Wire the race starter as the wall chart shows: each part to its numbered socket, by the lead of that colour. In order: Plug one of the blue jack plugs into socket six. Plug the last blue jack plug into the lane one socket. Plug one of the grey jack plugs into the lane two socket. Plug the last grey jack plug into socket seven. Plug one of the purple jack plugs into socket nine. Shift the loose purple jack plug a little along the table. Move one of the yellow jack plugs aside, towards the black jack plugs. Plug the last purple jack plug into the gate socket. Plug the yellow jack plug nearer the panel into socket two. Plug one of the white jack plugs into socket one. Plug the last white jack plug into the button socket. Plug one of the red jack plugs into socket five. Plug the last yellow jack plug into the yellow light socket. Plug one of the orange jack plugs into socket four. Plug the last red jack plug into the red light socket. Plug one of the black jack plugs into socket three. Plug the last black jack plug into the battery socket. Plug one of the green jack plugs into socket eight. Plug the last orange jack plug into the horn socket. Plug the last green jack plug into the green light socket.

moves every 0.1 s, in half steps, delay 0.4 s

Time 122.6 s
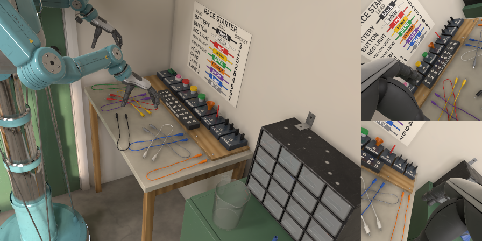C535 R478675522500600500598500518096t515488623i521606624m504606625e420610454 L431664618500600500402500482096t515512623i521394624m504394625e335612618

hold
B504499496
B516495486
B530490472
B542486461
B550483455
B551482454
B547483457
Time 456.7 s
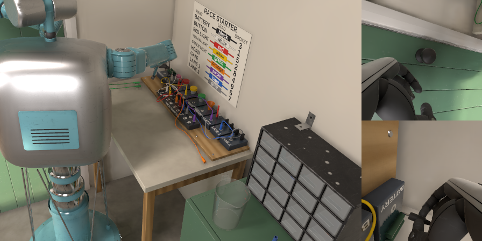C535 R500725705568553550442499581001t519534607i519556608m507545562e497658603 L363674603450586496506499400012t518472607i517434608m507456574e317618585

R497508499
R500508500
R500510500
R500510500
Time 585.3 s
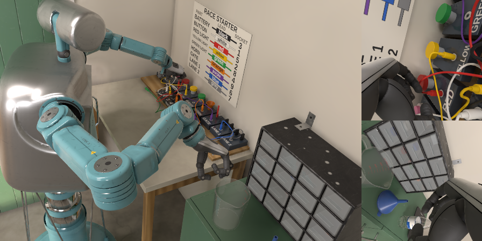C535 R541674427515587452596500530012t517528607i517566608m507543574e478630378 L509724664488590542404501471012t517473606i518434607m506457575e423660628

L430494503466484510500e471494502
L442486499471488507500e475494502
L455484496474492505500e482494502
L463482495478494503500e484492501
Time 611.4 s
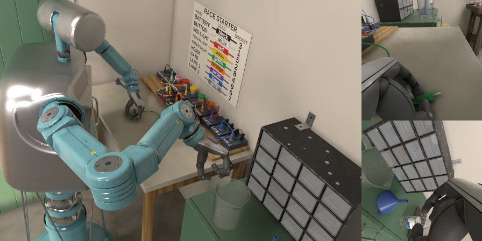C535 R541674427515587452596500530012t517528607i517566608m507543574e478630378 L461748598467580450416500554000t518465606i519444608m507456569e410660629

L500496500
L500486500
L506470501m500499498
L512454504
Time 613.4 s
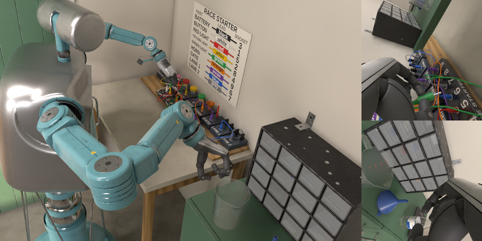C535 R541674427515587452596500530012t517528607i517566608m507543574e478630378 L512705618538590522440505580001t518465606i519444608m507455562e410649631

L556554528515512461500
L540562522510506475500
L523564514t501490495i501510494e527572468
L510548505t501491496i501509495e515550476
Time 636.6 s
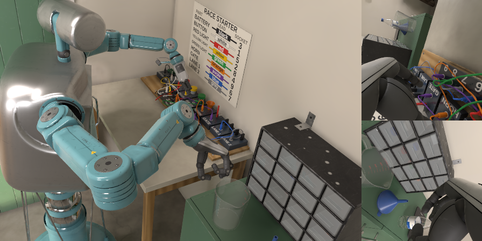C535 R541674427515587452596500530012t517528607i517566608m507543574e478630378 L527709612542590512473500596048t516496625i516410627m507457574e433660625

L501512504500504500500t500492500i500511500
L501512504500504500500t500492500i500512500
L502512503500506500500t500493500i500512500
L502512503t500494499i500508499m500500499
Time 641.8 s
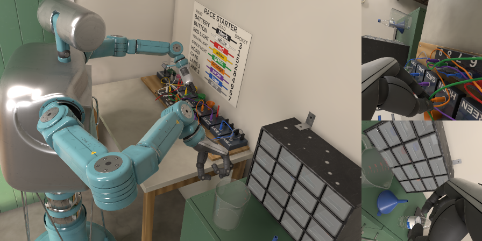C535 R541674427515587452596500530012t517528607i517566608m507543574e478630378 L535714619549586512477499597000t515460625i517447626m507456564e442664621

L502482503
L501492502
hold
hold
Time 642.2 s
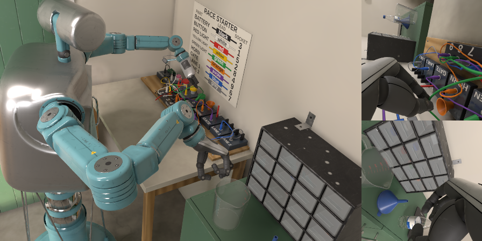C535 R541674427515587452596500530012t517528607i517566608m507543574e478630378 L537705621553584515473500596000t515460625i517447626m507455563e440661622

hold
hold
hold
hold
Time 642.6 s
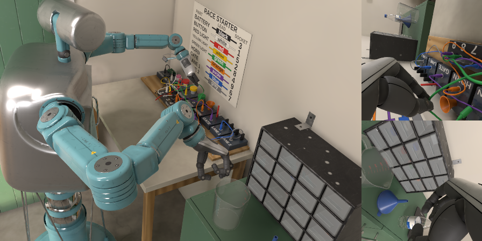C535 R541674427515587452596500530012t517528607i517566608m507543574e478630378 L538704621553583515473500596000t515460625i517447626m507455563e440660622

hold
hold
hold
hold
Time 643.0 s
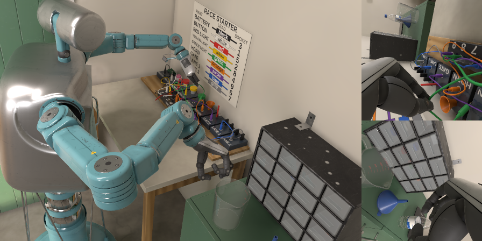C535 R541674427515587452596500530012t517528607i517566608m507543574e478630378 L538704621554583515473500596000t515460625i517447626m507455563e440660622

L504492502502498499500
L507482503
L512464507501496497500
L514448507501492494500
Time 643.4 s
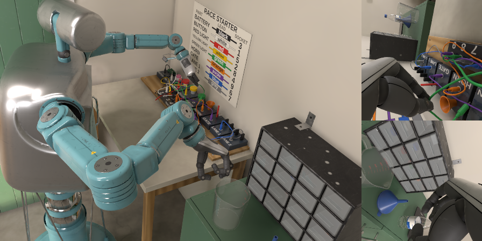C535 R541674427515587452596500530012t517528607i517566608m507543574e478630378 L538704621554583515473500596000t515460625i517447626m507455563e440660622

L508434502501484497500
L497426495500478500500e479462516
L481434486498472504500
L468450480495468508500
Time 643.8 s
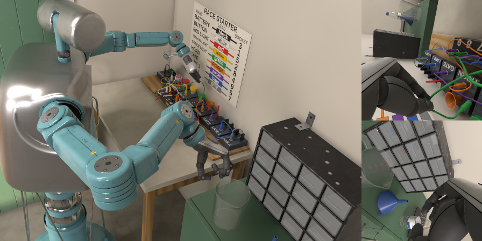C535 R541674427515587452596500530012t517528607i517566608m507543574e478630378 L539698623555582517470500596000t515460625i517447626m507455563e440659622

L464466478492466510500
L465476475492466510500
L466482477492466510500
L465488480490466511500
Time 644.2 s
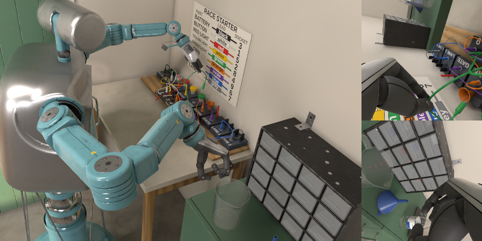C535 R541674427515587452596500530012t517528607i517566608m507543574e478630378 L537684621549583526454499589000t515460625i517447626m507455563e436652625

L467490479489466509500
L467494479489464509500
L468498480488464508500
L468500480490466507500
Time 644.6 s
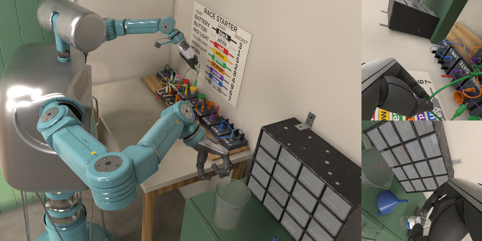C535 R541674427515587452596500530012t517528607i517566608m507543574e478630378 L529679616536588533433500574000t515460625i517447626m507455563e429648628

L468502480490466507500
L467502483489464505500
L467504483491464504500
L468506480491466504500
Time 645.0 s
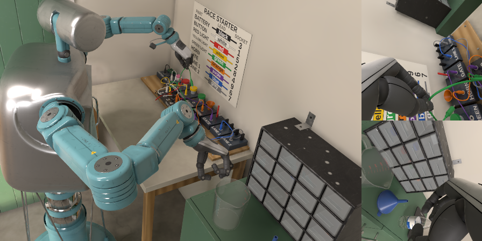C535 R541674427515587452596500530012t517528607i517566608m507543574e478630378 L521678612521592533416500554000t515460625i517447626m507455563e425647629

L468508480491466504500
L467510483492464503500
L467510483491464501500
L468510480493464500500
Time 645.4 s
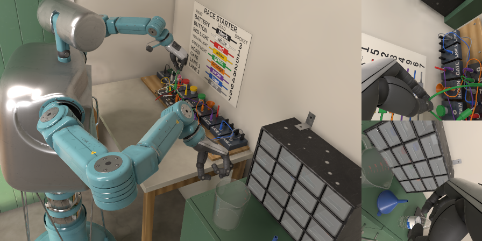C535 R541674427515587452596500530012t517528607i517566608m507543574e478630378 L514679608510595531405500530000t515460625i517447626m507455563e422646630

L468512480494464502500e504496499
L466514481496464501500e504496499
L466514481496464501500
L466516481496464501500
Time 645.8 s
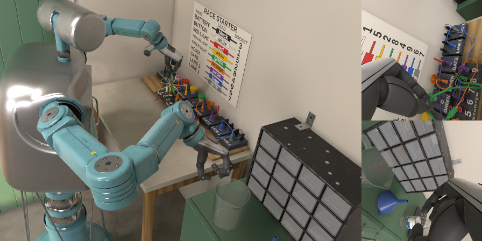C535 R541674427515587452596500530012t517528607i517566608m507543574e478630378 L506681604501596526400500504000t515460625i517447626m507455563e420646630

L468516480497464499500
L468518480497464499500
L467518483498464501500
L467518483498464501500
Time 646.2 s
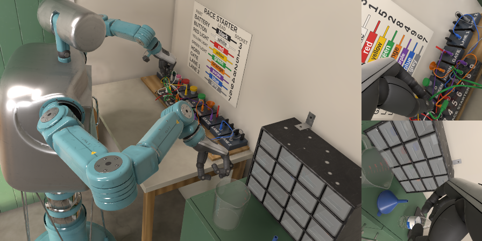C535 R541674427515587452596500530012t517528607i517566608m507543574e478630378 L499684600494597522403500476000t515460625i517447626m507455563e421646630

L467518483500464500500
L469518482500464500500
L473514484500470500500
L479512490500478500500e519498492
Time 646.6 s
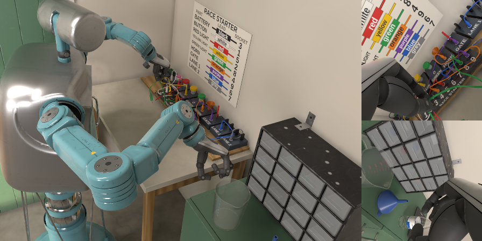C535 R541674427515587452596500530012t517528607i517566608m507543574e478630378 L491688596489598519413500451000t514460625i517447626m507455563e425648629

L486510493500484500500e514490496
L491504494500490500500e509490499
L496502498499496503500
hold
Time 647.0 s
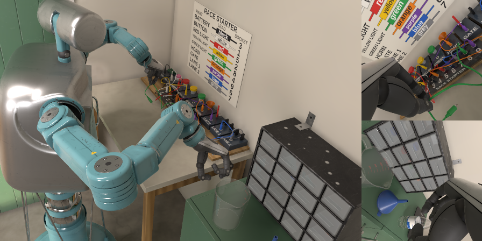C535 R541674427515587452596500530012t517528607i517566608m507543574e478630378 L485691592486598515427500432000t514460625i517447626m507455563e431650627

L500500500500500500500
hold
hold
hold
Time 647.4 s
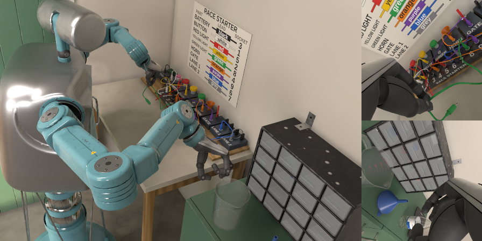C535 R541674427515587452596500530012t517528607i517566608m507543574e478630378 L483692591484598514431500427000t514460625i517447626m507455563e433649627

hold
hold
hold
hold
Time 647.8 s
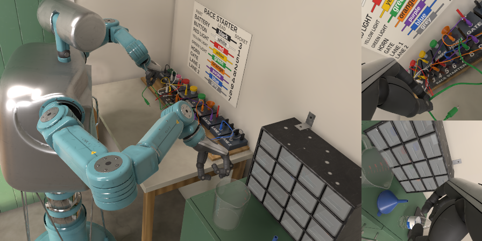C535 R541674427515587452596500530012t517528607i517566608m507543574e478630378 L483692591485598514431500427000t514460625i517447626m507455563e433649627

hold
L496504498500494500500e506492498
L492508495500488500500e511482498
L487514492501480502500e522470493
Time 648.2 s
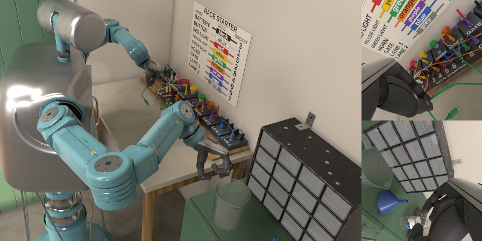C535 R541674427515587452596500530012t517528607i517566608m507543574e478630378 L483692591485598514431500427000t514460625i517447626m507455563e433649627

L482520490501470502500e532462486
L479524490501464502500e535462484
L479524490501464502500e536472482
L480524491501464502500e532482484
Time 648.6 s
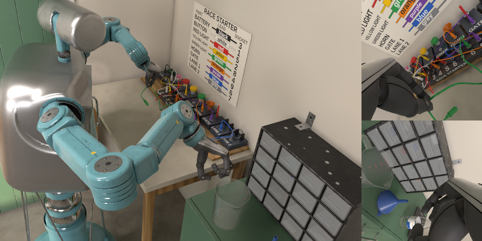C535 R541674427515587452596500530012t517528607i517566608m507543574e478630378 L482694591484598514436500423000t514460625i517447626m507455563e434647627

L480524494501462504500e530490483
L481524496501462504500e525494486
L482526498501464504500e522498486
L486528500501464504500e516496492
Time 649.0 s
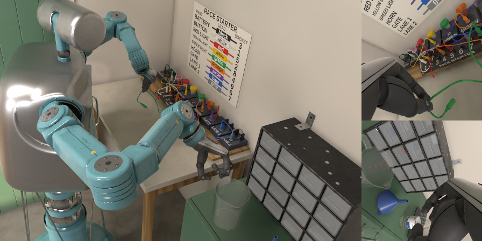C535 R541674427515587452596500530012t517528607i517566608m507543574e478630378 L477699588480597510458500409000t514460625i517447626m507455563e441640623

L489528505501464504500e515492490
L489528509499464503500e507492496
L493528514501464504500e505494497
L496530519501464504500e503498498
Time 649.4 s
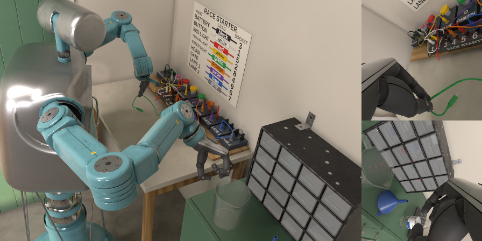C535 R541674427515587452596500530012t517528607i517566608m507543574e478630378 L473704587475597504485500401000t514460625i517447626m507455563e446638620

L499532524499464506500e500506500
L502536529499464506500e494514506
L503538534499464506500t504481492
L505540537498464504500
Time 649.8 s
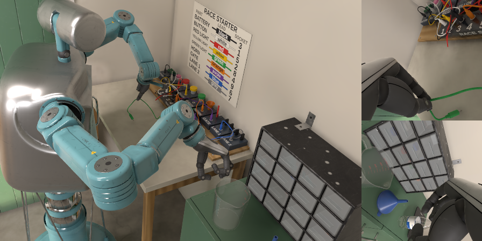C535 R541673427515587452596500530012t517528607i517566608m507543574e478630378 L471710589472596497512500401000t513458624i517450625m507455563e449637619

L507542541498464504500
L509546544498466504500
L511548546499468503500
L512548545498472501500
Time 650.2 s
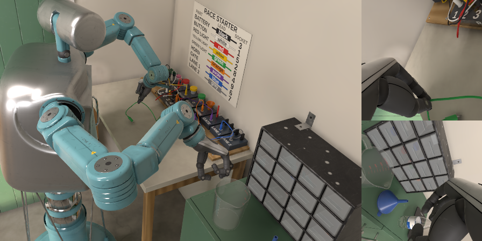C535 R541674427515587452596500530012t517528607i517566608m507543574e478630378 L471718596470595488539500408000t513458624i517450625m507455563e448640620

L512546545498474501500
L512544547500478500500
L512540547500484500500
L511534538500488500500
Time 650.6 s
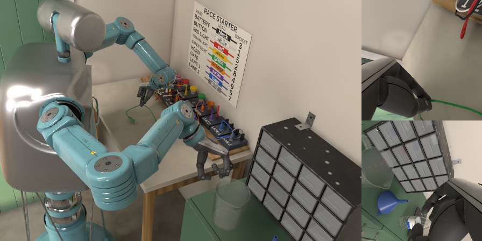C535 R541674427515587452596500530012t517528607i517566608m507543574e478630378 L474729605471593479561501421000t513458624i517450625m507455563e447645620

L510526530500490500500
L507518522500494500500
L504510514
L502504506
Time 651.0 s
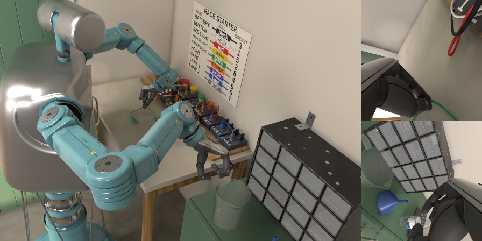C535 R541674427515587452596500530012t517528607i517566608m507543574e478630378 L476738615474593473572500431000t513458624i517450625m507455563e449651619

hold
hold
hold
hold
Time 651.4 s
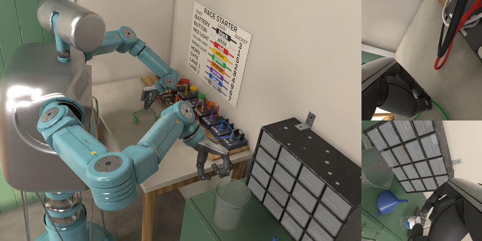C535 R541674427515587452596500530012t517528607i517566608m507543574e478630378 L478741619475593472575500434000t513458624i517450625m507455563e450654618

hold
hold
hold
hold
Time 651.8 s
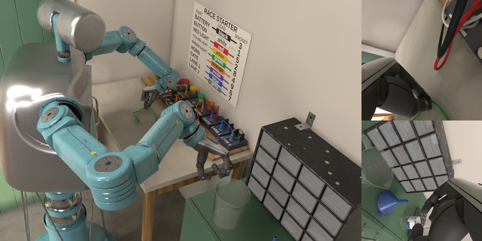C535 R541674427515587452596500530012t517528607i517566608m507543574e478630378 L478741619475593472575500434000t513458624i517450625m507455563e450654618

L500500500500498500500
hold
hold
hold
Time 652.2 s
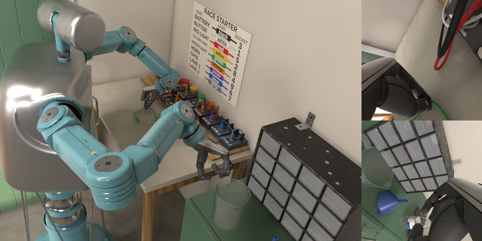C535 R541674427515587452596500530012t517528607i517566608m507543574e478630378 L478741619475593472575500434000t513458624i517450625m507455563e450654618

hold
hold
hold
hold
hold
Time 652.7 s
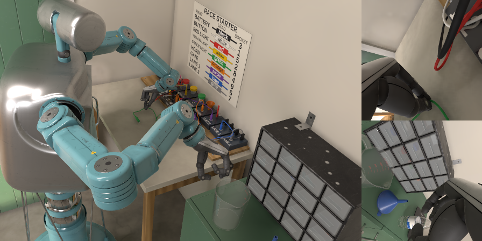C535 R541674427515587452596500530012t517528607i517566608m507543574e478630378 L478741619475593472575500434000t513458624i517450625m507455563e450654618

hold
hold
hold
hold
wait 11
